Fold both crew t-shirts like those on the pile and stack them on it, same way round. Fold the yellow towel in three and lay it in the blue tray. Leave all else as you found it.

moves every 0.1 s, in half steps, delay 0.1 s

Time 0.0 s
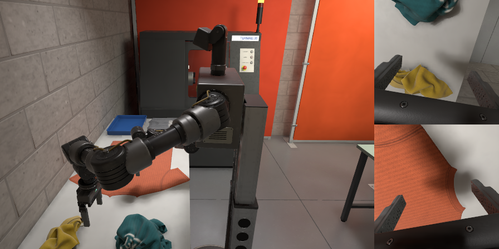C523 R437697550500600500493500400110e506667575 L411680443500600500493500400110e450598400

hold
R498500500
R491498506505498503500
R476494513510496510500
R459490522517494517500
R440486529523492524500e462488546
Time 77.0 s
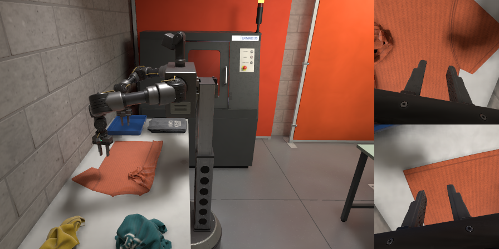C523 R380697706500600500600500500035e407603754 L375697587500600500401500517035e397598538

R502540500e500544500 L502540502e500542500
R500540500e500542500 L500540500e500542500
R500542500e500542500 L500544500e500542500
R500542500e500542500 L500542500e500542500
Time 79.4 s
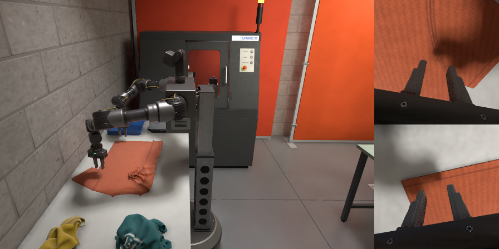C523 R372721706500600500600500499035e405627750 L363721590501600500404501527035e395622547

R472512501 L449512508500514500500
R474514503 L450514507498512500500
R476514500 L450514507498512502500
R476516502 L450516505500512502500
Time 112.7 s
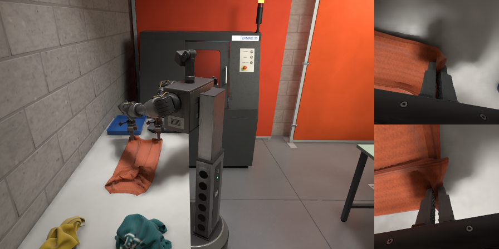C523 R445726704500600506500494600007e456628752 L392726705499600500499500600005e408644649

R500424524516500501500e471392463 L501420518522500498500e442458452
R501424526518500501500e482398467 L498418523522500500500e452452460
R500422533518500499500e489406474 L499418529522500500500e460444469
R502426534518500499500e495410474 L500420535522500500500e466440472
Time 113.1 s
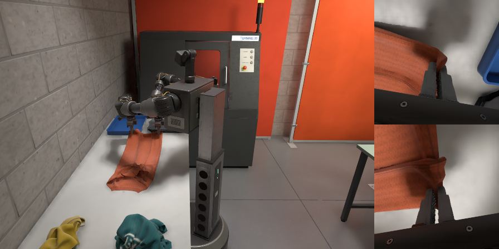C523 R445712708499599516500484599007e451610746 L392712708500599513499487599005e397637640

R501424536518500499500e500402469 L500420535524500498500e469438473
R502426532518500499500e504408469 L500420533522500498500e475438474
R500422531518500499500e509412470 L499418529522500500500e473440477
R501422528518500499500e513406461 L499416529520500500500e482448479
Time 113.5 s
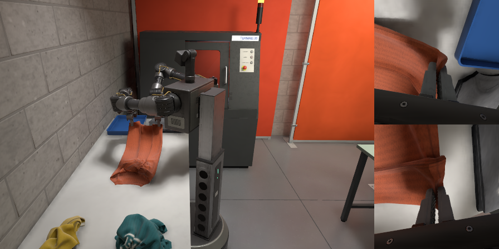C523 R446698714500596527500473596006e451592741 L392697714500596527499473596005e391625635

R499424529518500501500e515408459 L499418527520500500500
R501424528518500501500 L501418526518500501500
R501422526518502501500 L500418524518500501500
R500424524518500499500e526428465 L499418525518500501500
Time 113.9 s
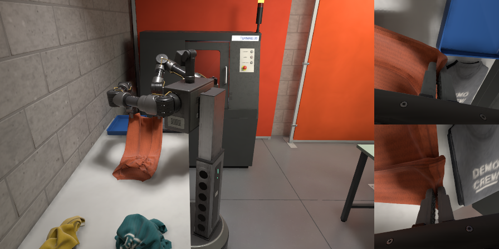C523 R446683720499592539500461592006e454576734 L392681719500592539499461592005e388617632

R500428522516500499500e530422454 L498422523518500499500
R500432520516500499500e528430456 L499428518516500499500
R501442516514500499500e523450471 L501440514514500499500
R500456512510500500500e517468483 L500454512510500500500
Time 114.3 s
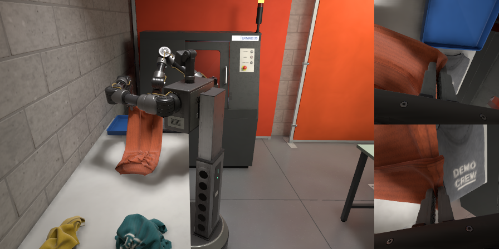C523 R446669724499587548500452587006e459562727 L392666723500587549499451587005e387611629

R500476508506500499500 L500474508506500501500
L499490506
hold
hold
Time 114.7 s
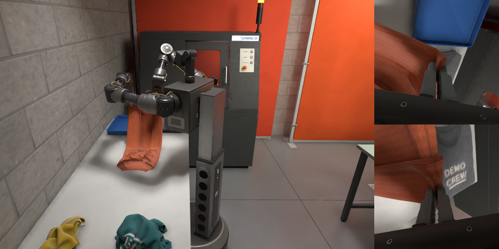C523 R446663726500585553500447585006e461557725 L392660725500585553499447585005e386609628

hold
R502500500
hold
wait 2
R500494510502500500500 L500494508504500499500
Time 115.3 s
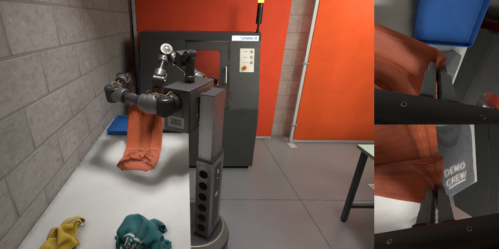C523 R446663726500585553500447585006e461557725 L392660725500585553499447585005e386609629

R500488522506500501500 L502488520506500501500
R501480538510500500500 L502482534510500500500
R503476550512500500500 L502478544513500502500
R503470558512500500500e522480506 L502476553514500501500
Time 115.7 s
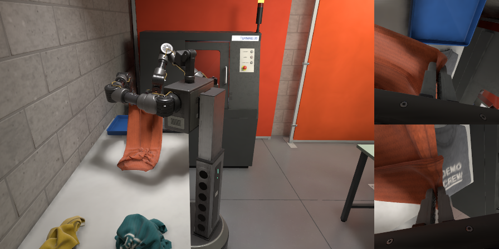C523 R446661729500583555500445583006e462556726 L392659728500583556499444583005e387608630

R502468563514502501500e525468493 L502472557514500501500
R502466565514500501500e524470489 L503470558516500499500
R502466563516500501500 L505470558516500501500
R503468560514500499500 L502472555516500501500
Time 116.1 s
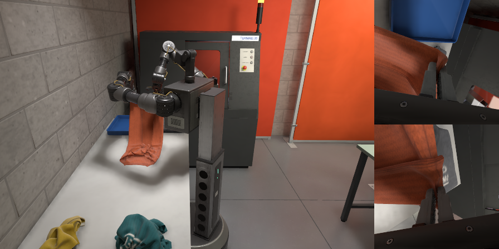C523 R446656741500578563500437578006e467552726 L393654739500578563500437578005e390608635

R500472557514500499500 L503476550514500501500
R501476549512500500500 L500480541512500500500
R500482535510500500500 L502484530508500500500
R501488518 L499490516
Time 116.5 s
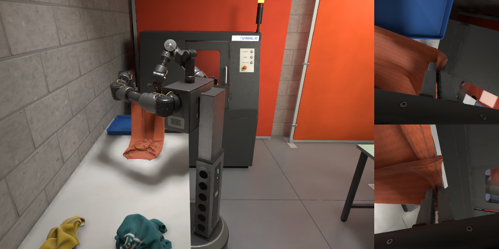C523 R446650752500572569500431572006e470550728 L393649748500572569500431572005e393608639

hold
L500498500502500500500
hold
hold
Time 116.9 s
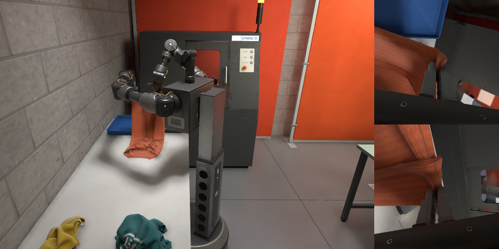C523 R447649754500571571500429571006e470550729 L393648750500571571500429571005e394607641

hold
hold
hold
hold
L500500500
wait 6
R501504486498500500500 L502504489498500500500
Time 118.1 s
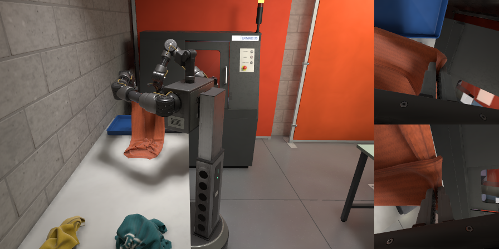C523 R447649754500571571500429571006e470550729 L393648750500570571500429570005e394608640

R502510469494502501500 L504508477494500501500
R505516448490502502500 L507514460490502502500
R506520434486502503500 L507520448488502502500
R506524424484502501500e491498473 L507524440486502501500
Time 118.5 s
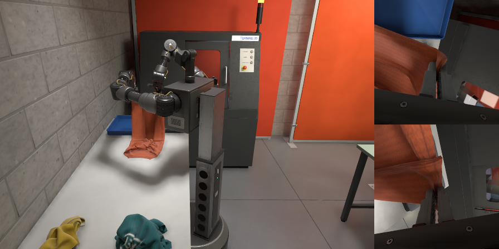C523 R447651748500574568501432574006e469550727 L394650746500573568501432573005e393608639

R507528417482502501500 L508528433482502501500
R505528416484502501500 L506530432482502501500
R505530416482502501500 L505530428482504501500
R502532414482502501490 L503532428482504501500
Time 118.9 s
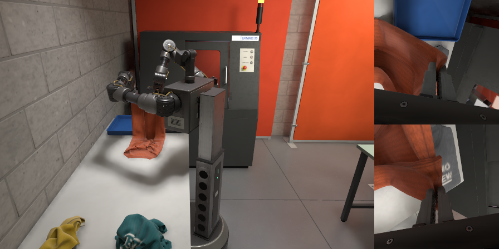C523 R448656732500580560503440580006e467550722 L395655733499580560502440580005e389608633

R500532414482504501500 L500532425482502501500
R500532413484504501500 L500532425482502501500e484492466
R498530415484502501500 L500532423484502501500e482478461
R498532415482502501500 L500534423484504501500e482476457
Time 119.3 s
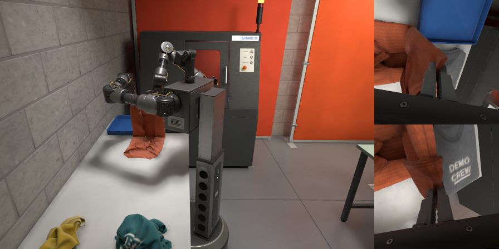C523 R448662716500586551505449586005e462553717 L395662719499586551504450586005e385609626

R499534417482502501500 L500534423484504501500e484474458
R499538419482502501500 L500540425482502499500e487486466
R498542423484502501500 L499542429482502499500e491492473
R496544425484502501500 L499546431482502499500e491494473
